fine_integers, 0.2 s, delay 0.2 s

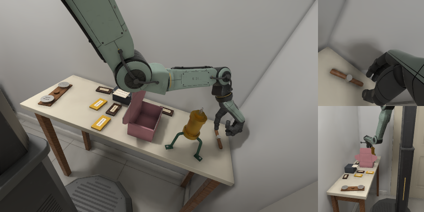R 380 -548 108, -12 1 -99, -5 -100 -1, 33, tips 19 30 149, 31 82 150, 8 82 150, -13 49 79. Base. Camera -163 -298 555, 78 10 -62, 26 -95 18
38001,-54832,10758,-31248,782,1930,3347,1944,2972,14887,3092,8235,15020,811,8221,14992,-1334,4882,7943,0,0,0

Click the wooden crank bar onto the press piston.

41379,-56687,6757,-31374,-2468,2154,3390,1950,2994,14894,3112,8260,15036,810,8228,15010,-1333,4913,7967,-17,0,3
